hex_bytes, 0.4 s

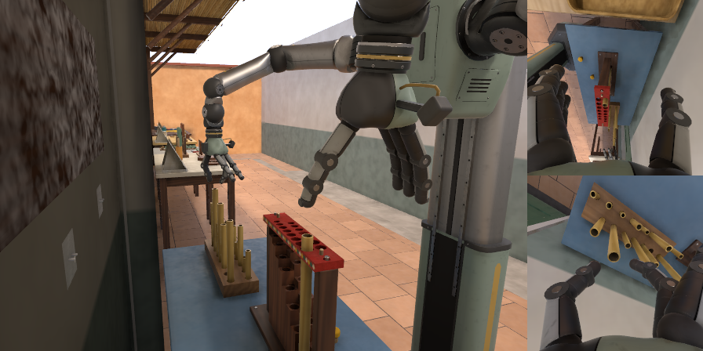R -171 252 1206, 1 100 -1, 81 -2 -59, 40, tips 0 -29 145, 23 102 129, 0 28 147, -23 103 129. L 126 104 427, -4 99 16, -95 1 -30, 126, tips 0 76 145, 23 -74 147, 0 -74 147, -23 -74 147. Base. Camera 567, 0 20 98, 100 0 0

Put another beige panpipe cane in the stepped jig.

80B7E1886800800800AF08008008008008008008008008008008008008057FF800800800800000800800800800800800800800800800800800800800800
